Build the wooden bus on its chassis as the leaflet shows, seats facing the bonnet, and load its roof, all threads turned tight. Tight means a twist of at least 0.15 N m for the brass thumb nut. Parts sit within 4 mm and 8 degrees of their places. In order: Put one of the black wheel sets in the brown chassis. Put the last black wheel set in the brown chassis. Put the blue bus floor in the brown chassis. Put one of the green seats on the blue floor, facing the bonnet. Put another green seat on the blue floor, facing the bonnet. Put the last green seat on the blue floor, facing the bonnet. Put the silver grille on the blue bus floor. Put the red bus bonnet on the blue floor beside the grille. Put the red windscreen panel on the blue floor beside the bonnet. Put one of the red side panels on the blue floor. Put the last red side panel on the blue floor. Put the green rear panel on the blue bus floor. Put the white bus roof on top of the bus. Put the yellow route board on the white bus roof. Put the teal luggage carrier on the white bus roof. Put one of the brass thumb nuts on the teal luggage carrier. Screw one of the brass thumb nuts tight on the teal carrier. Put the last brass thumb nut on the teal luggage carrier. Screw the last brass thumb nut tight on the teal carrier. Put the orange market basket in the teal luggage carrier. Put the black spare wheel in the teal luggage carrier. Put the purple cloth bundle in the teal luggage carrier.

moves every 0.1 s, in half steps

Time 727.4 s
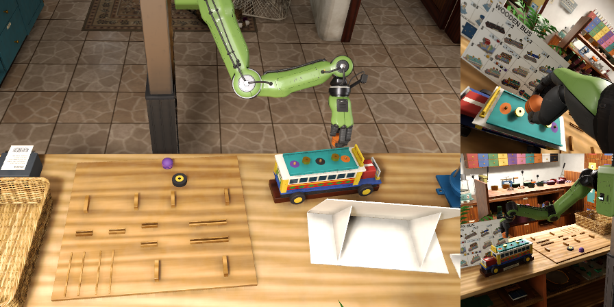C546 R599733500499600497504497400032t516522624i524569625m507570625r490543556e525703527

B515500500
B527500501
B530500502
B520500502
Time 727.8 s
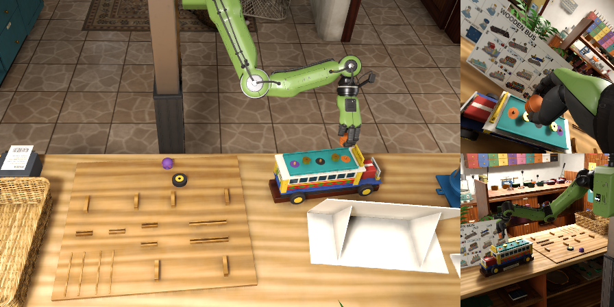C546 R607733501499600497504497400032t516522624i524569625m507570625r490543556e534703527

hold
hold
hold
hold
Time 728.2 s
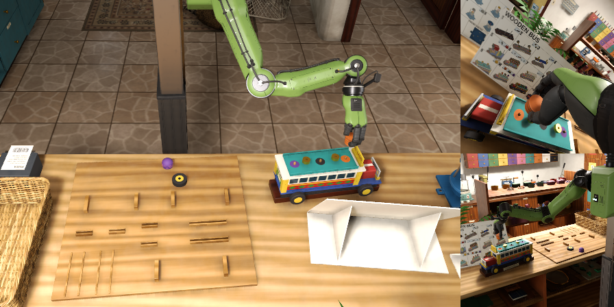C546 R609733501499600497504497400032t516522624i524569625m507570625r490543556e536703528

hold
R510504501
hold
hold
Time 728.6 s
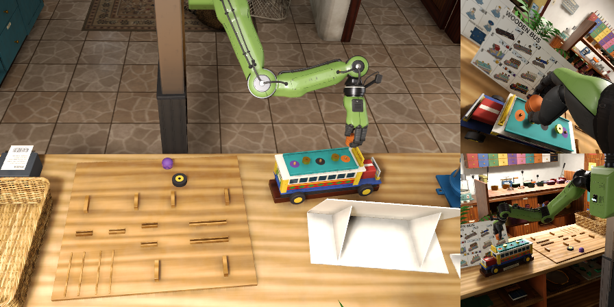C546 R610734501499600497504497400032t516522624i524569625m507570625r490543556e536703527

hold
hold
R506528500504504501500
R505554497507508501500
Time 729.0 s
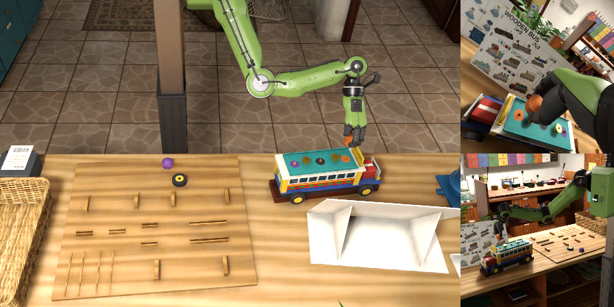C546 R610735501499600498503498400032t516522624i524569625m507570625r490543556e536704528

R501564498507510501500
R500558500507508501500
R499538502504504501500
hold
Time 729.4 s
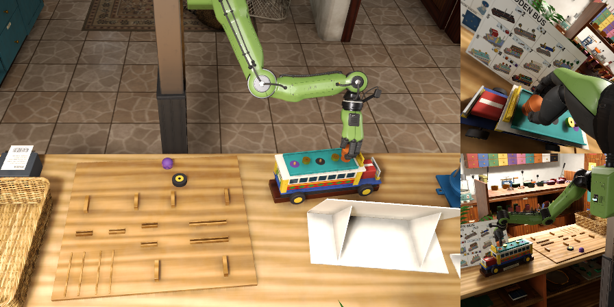C546 R610747501498600503498503400032t516522624i524569625m507570625r490543556e537706531

hold
R500498500t502511498m499494498
hold
hold
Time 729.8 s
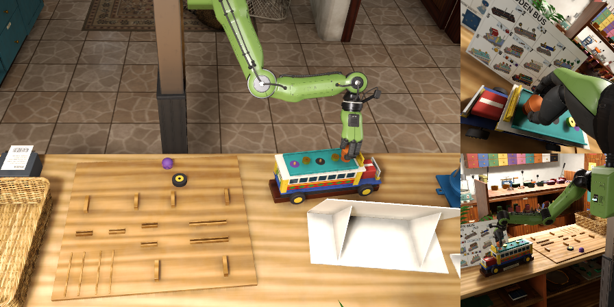C546 R610747501498600503498503400032t516522624i524569625m506570625r490543556e537706531

hold
R500502500
R500504500
R499506502e502506501
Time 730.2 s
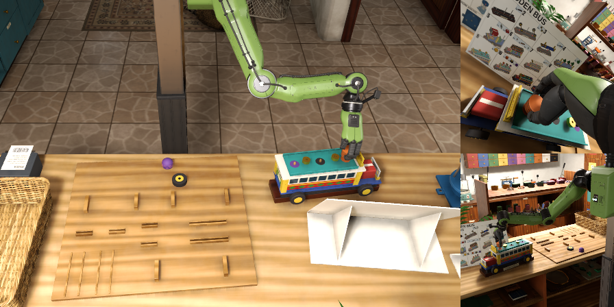C546 R610747501498600503498503400032t517522624i524569625m506569625r490543556e537706531

R500506503t500511498e502510501
R502506501e503510500
R501506498e500508500
R500508500e500508500
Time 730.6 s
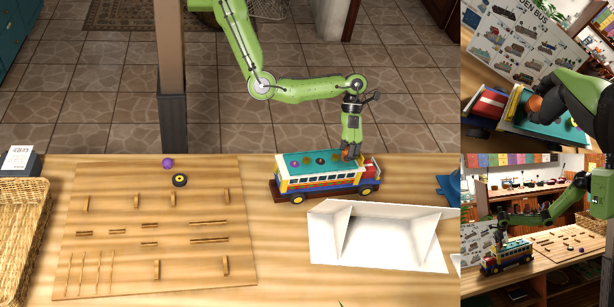C546 R610749501498600503498503400032t516522624i524569625m506569625r490543556e537708531

R499510502e500508500
R499510502e500508500
R500508500e500508500
R500506500
